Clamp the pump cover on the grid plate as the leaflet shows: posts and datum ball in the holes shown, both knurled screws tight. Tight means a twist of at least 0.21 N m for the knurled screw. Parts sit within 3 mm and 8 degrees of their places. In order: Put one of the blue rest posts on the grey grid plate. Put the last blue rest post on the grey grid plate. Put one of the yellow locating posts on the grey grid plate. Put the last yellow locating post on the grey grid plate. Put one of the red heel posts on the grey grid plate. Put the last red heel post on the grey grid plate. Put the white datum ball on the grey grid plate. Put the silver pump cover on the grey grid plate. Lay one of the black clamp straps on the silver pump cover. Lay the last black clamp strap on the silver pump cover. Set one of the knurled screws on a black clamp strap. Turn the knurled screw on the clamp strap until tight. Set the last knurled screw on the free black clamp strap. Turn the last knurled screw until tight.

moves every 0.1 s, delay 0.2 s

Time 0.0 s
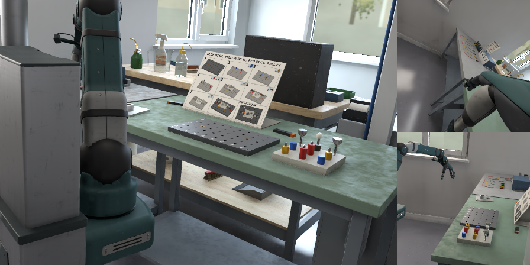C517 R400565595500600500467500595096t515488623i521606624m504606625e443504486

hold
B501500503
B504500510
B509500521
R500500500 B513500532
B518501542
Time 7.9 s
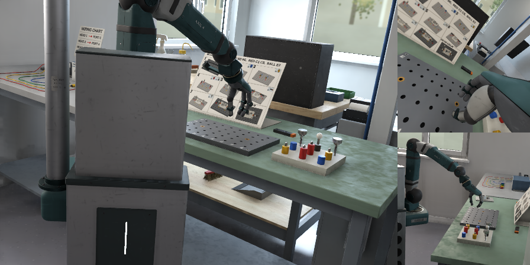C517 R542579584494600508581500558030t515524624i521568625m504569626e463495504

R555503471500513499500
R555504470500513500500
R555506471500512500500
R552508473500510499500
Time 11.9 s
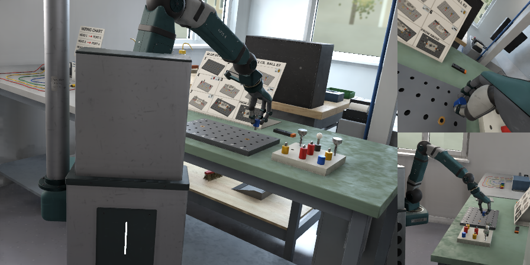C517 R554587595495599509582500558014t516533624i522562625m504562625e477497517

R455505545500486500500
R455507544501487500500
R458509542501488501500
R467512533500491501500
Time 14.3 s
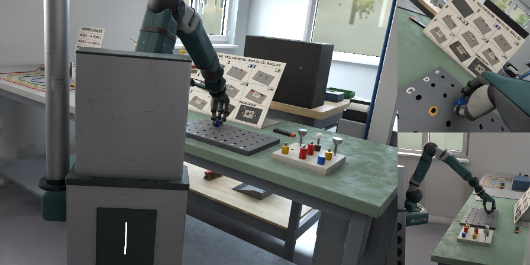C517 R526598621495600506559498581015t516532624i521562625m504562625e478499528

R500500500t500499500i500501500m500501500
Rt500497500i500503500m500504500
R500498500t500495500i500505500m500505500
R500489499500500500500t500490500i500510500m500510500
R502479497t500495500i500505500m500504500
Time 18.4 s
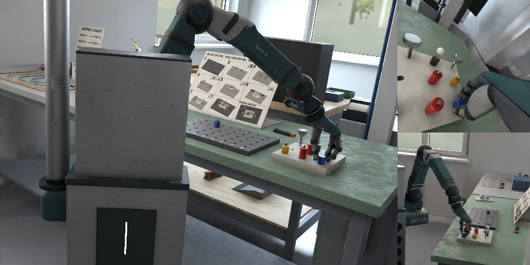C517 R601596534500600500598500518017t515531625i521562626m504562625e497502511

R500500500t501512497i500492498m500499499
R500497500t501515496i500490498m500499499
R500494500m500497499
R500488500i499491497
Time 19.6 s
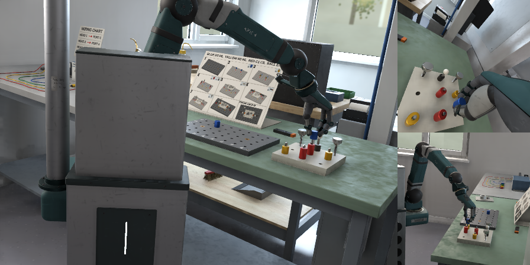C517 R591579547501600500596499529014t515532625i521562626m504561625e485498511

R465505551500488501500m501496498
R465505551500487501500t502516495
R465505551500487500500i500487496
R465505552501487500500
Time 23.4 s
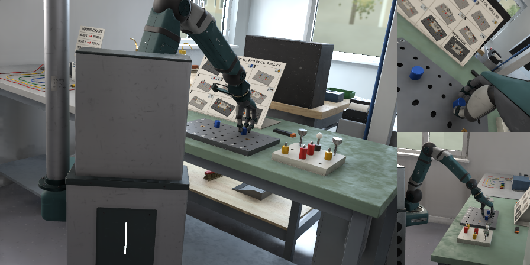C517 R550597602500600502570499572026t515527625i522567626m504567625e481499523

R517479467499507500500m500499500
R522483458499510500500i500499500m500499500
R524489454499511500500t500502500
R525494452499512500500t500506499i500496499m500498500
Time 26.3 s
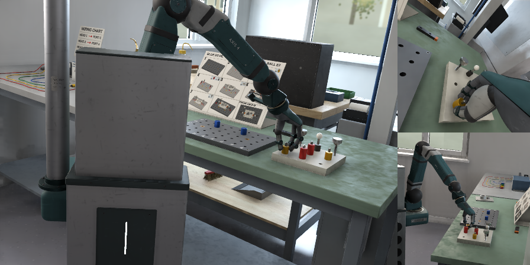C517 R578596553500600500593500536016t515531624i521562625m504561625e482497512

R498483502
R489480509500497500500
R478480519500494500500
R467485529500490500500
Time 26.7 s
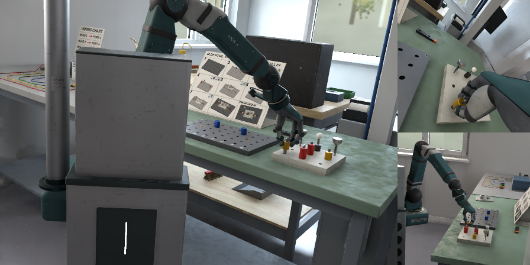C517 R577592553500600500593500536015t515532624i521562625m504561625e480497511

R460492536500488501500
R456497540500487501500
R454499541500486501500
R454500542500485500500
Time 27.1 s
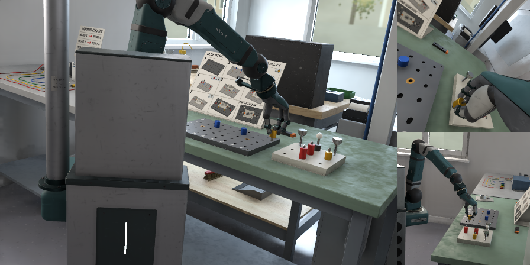C517 R566586563500600500588500547015t515532624i522562625m504561625e471495509

R454502543500485500500
R453503543501485501500
R453503543501485501500
R453503543501484501500
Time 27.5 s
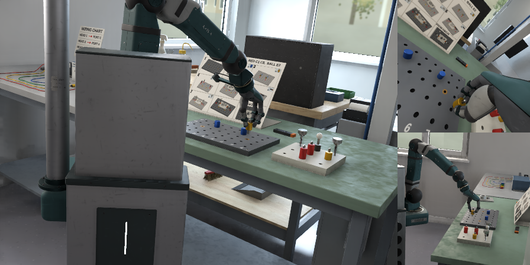C517 R545586579501600499575500566015t515532624i522562625m504561625e465495506

R453504543500484501500
R453506542500485501500
R455509539501486501500
R464512531501489500500
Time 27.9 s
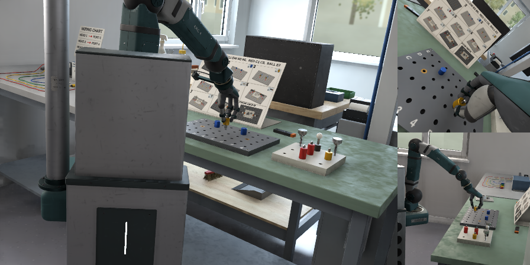C517 R529587593501600499561500579015t515532624i522562625m504561625e465495506

R475514521501493500500
R486509512501496501500
R493504505
R497500502
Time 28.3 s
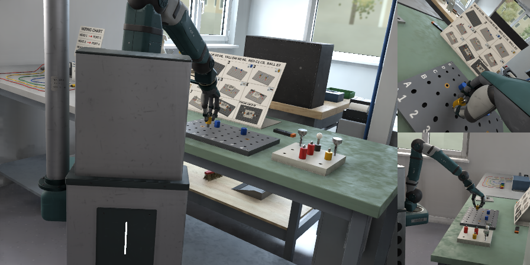C517 R516591604501600500548500588015t515532624i522562625m504561625e467495510

hold
hold
hold
R500502500501500500500
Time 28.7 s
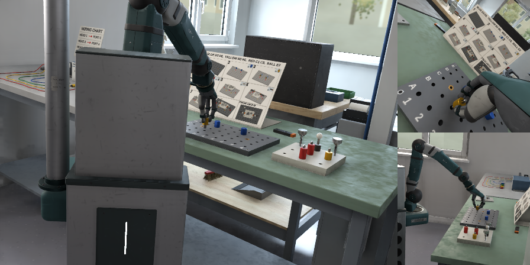C517 R514592606500600500547500588015t515532624i522562625m504561625e467495511

R500505500
R500507499
R501507500
R501506500
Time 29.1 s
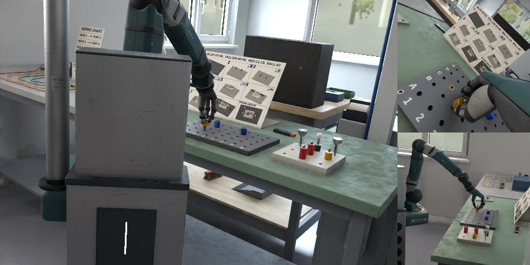C517 R514594606500600501548499588015t515532624i522562625m504561625e468495512

R500505500500500500500
hold
hold
R500500500
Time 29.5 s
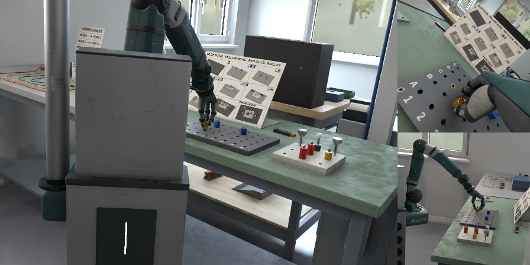C517 R514596606500600501548499588015t515532624i522562625m504561625e468496513

hold
R500501500
R500503500
R500506500
R500505500
R500503500t502510498i499492498m501497499
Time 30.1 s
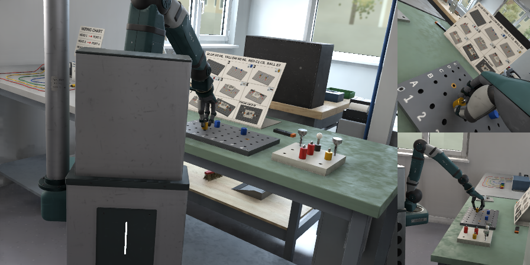C517 R514597606500600501548499588015t515532624i522562625m504561625e469496513

Rt501503499i500497499m500499499
R500499500t500499500i500501500m500501500
Rt500497500i500504500m500503500
R501498499t500496500i500505500m500505500
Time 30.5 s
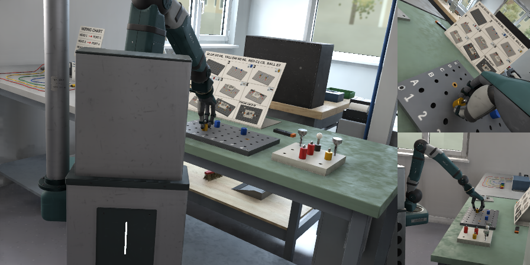C517 R514598606500600501548499588016t515531624i522562625m504561625e469496514

R505491496500502500500t500492500i500509500m500510500
R513483492500504500500t500494500i500507500m500508500
R527481483500509500500i500504500
R540484474500513501500t500501500i500498500m500499500
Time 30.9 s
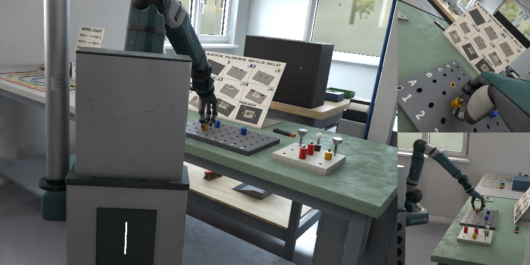C517 R516594604500600501550499587032t515524624i522570625m504570625e468495512

R548489468500516501500
R551493466500516500500
R552495465500516500500
R553495465500516500500
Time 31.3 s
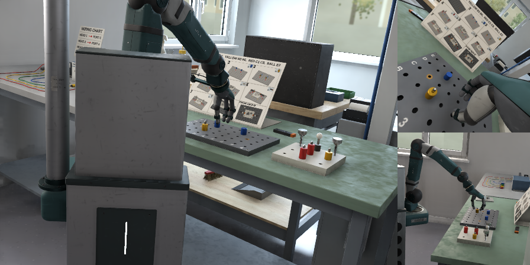C517 R533589594499600502566499575030t515524624i522569625m504569625e468495509

R553495464500516500500
R553495464500515500500
R553496463500515500500
R553495463500514500500
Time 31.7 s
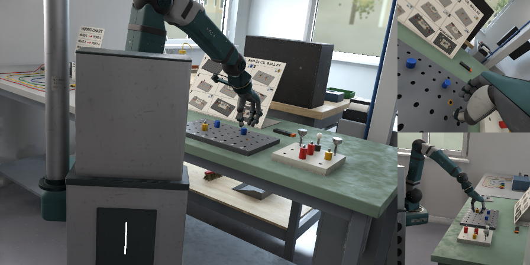C517 R554587582498600502581500559029t515525624i522569625m504569625e472496511

R553495463500514500500
R552495464500513500500
R552495464501513499500
R552496463501512499500
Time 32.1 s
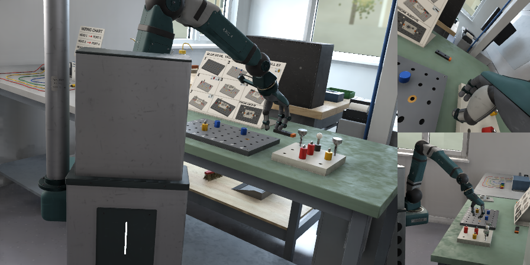C517 R575585569498600503591500542029t515525624i522569625m504569625e480497514

R552496463500511499500
R551497464500511500500
R550501465500510500500
R547506467501509500500
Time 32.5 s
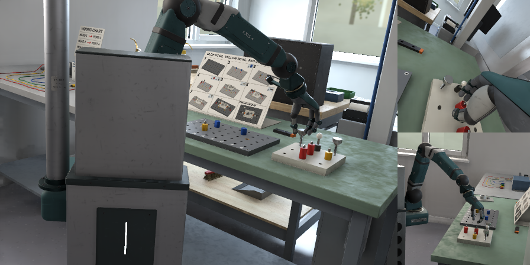C517 R593583558499600504596500529029t515525624i522569625m504569625e488499515

R535514475500507499500
R520518484500504499500
R508513492
hold
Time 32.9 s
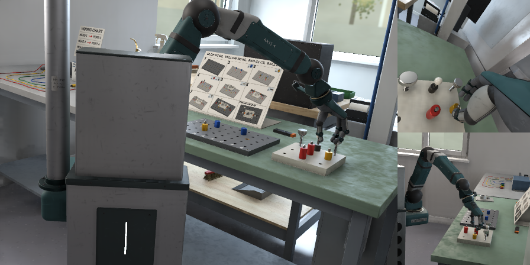C517 R609587548498600505598501518029t515525624i522569625m504569625e501504515

hold
hold
R500509500
R500517500t500504500i500495500m500496500
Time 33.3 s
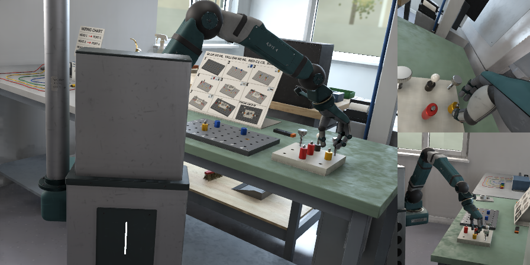C517 R610589546499600505598500518029t515525624i522569625m504569625e503505515

R500518500
R500513500
R500507500t500503500i500495500m500496500
R500504500t500503500i500495500m500496500
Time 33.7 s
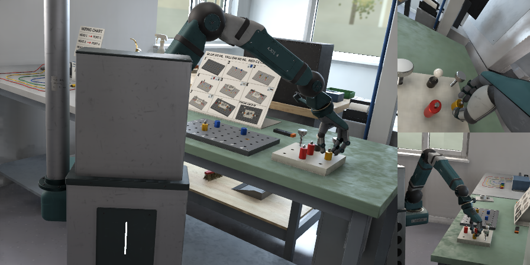C517 R611595546499600505598500518022t515528624i522564625m504565625e505506516

Ri500495500
Rt500498501i499500500m500496501
Rt500498500m500496500
Rt500501500i499498499m500501500
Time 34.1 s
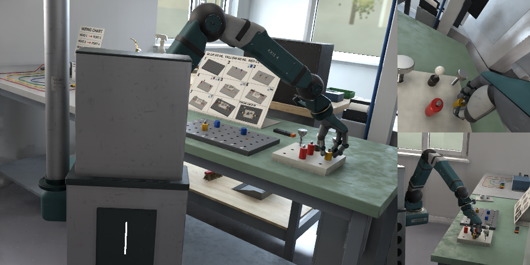C517 R611596546499600505598500518017t515529624i522561626m504562625e506507516

R500497500t500507499i500494499m500500499
R500494500t501511498i500492498m500499499
R500487500t500508498i500494498
R499481500i500494498
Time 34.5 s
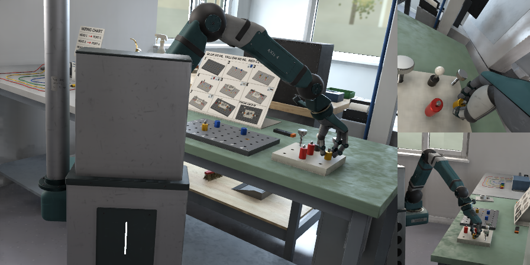C517 R611595546499600505598500518016t515530625i521560626m504561625e505506516

R496471502t501509498i499493498
R491465506500499500500t501511497i499492498m501497499
R478465514500497500500t502511497
R465472521500494500500t502512497i500490497m501496499
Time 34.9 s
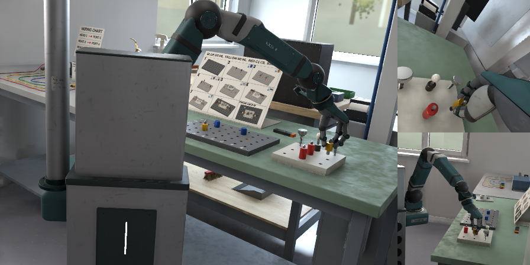C517 R610587547499600505598500518015t515530624i521560626m504561625e503505515

R456483527500492500500
R453493529500492500500t502514496i499489496m500495498
R452502530500491501500t502515495
R451506531500490501500t502516495i499489496m500495498
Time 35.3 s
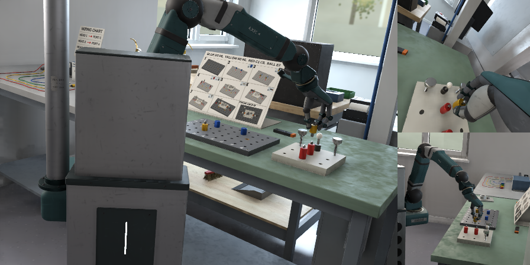C517 R595577555500600505597499526015t515530624i522559626m505560625e490500514

R450509532500490501500
R450510532500489501500
R450511532500489501500
R451511532500488501500
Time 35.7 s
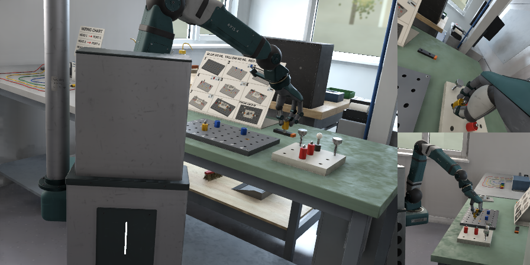C517 R575579566498600505592500539014t515531624i522559626m504560625e478496512

R450512532500488501500
R450513532500488500500
R451516532501487500500
R454517530500488501500
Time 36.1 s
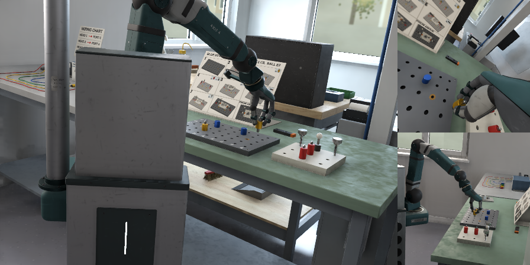C517 R553584578498600504583500555014t515531624i522559626m504560625e468495508

R465517523500491501500
R477516516500494501500
R487511509
hold
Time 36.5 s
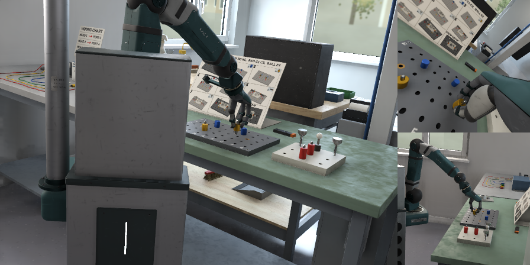C517 R539591586497600504575500566014t515531624i522559626m504560625e467495508

hold
R499500502
R500501502500499500500
R500502502500498499500
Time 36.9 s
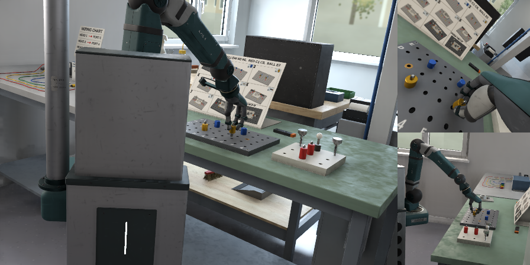C517 R538592587496600504575500566014t515531624i522559626m504560625e467495508

R501504501500498499500t503516496i498488496
R501506501500499499500
R501507500
R500506500
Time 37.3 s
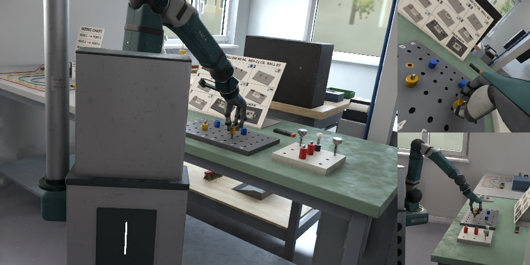C517 R538593587497600503574500568014t516530624i521559626m504560625e468495509

R500505500
hold
hold
hold
